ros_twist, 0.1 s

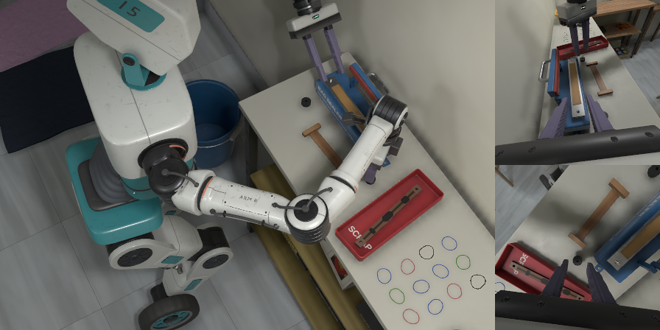R 531 -298 62, 0 0 -100, 73 68 0, 42. L 540 -24 110, 9 -74 -67, -99 -11 -1, 42. Base. Camera -54 -970 1620, 17 45 -88, 93 -37 -1

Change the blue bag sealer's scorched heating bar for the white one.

right_twist: {linear: {x: 0.000, y: 0.000, z: 0.000}, angular: {x: 0.00, y: 0.00, z: 0.00}}
right_gripper: {position: 0.042}
left_twist: {linear: {x: -0.093, y: -0.004, z: -0.012}, angular: {x: 1.16, y: -0.12, z: -0.58}}
left_gripper: {position: 0.042}
cmd_vel: {linear: {x: 0.000, y: 0.000}, angular: {z: 0.00}}
